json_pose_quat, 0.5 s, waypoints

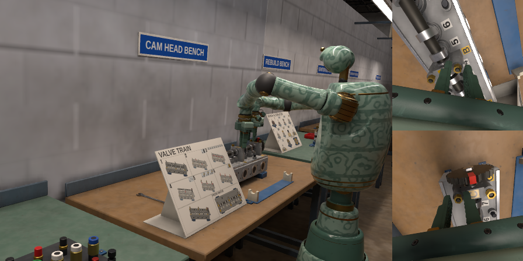R 481 -132 194, 0 0 -100, -97 25 -1, 22. L 480 75 194, 0 0 -100, -59 81 0, 22. Base. Camera 119 1770 534, 33 -93 -16, -94 -35 6
{"right": {"position": [0.481, -0.132, 0.194], "rotation": [0.001, -0.612, 0.791, -0.003], "gripper": 0.022}, "left": {"position": [0.480, 0.075, 0.194], "rotation": [0.001, -0.311, 0.951, -0.002], "gripper": 0.022}, "base": [0.000, 0.000, 0.000]}

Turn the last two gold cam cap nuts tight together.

{"right": {"position": [0.479, -0.131, 0.219], "rotation": [0.001, -0.653, 0.757, -0.003]}, "left": {"position": [0.486, 0.086, 0.221], "rotation": [0.000, -0.353, 0.936, -0.002]}}
